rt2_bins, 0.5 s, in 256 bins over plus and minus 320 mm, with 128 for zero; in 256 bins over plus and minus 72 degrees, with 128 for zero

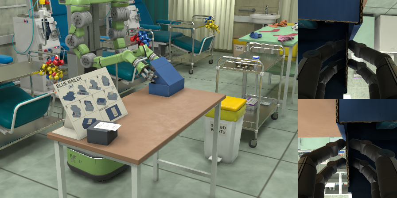R 623 -69 113, 86 11 -50, -13 99 -1, 4, tips 19 -10 146, 18 11 146, -18 11 147, -18 -9 146. L 597 144 114, 86 12 -50, -15 99 -2, 0, tips 18 6 146, 18 -8 147, -18 -7 146, -18 7 145. Base. Camera 2085 -2027 794, -58 75 -32, 79 61 0

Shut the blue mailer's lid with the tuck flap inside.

0 104 127 143 131 130 133 214 128 125 128 128 130 128 128 131 128 128 125 128 128 128 128 128 128 128 255 128 128 128 128 128 128 128 128 128 128 128 128 128 128 128
